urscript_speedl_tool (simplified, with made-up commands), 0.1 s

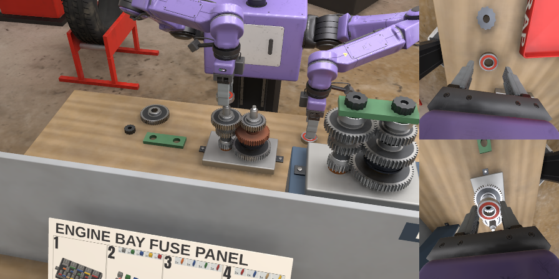R 34 652 924, -1 100 0, 20 0 98, 48. L 297 807 975, 0 100 0, -21 0 -98, 66. Base. Camera 1662, -1 66 75, 100 1 0

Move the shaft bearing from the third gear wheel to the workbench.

right: speedl(in_tool([0.176, 0.118, 0.010, 0.00, 0.00, 0.00]), a=5)
right: rq_move(152)
left: speedl(in_tool([-0.078, 0.056, -0.159, 0.00, 0.00, 0.00]), a=5)
left: rq_move(76)
set_base([0.000, 0.000, 0.00])
